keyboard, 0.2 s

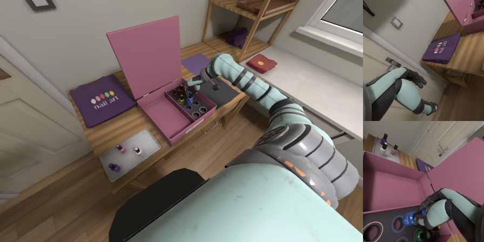R 74 450 450, -1 100 0, -98 0 18, 9, tips 13 28 104, 17 50 105, 3 50 105. L -513 347 68, 0 100 0, 28 0 -96, 46, tips 13 -9 105, 17 -69 106, 4 -68 106. Base. Head -32 52. Camera 590, 5 84 54, 100 -6 0

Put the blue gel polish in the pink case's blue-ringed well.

R> f20 w1 x9 thumb 0 -1 0 L> x1
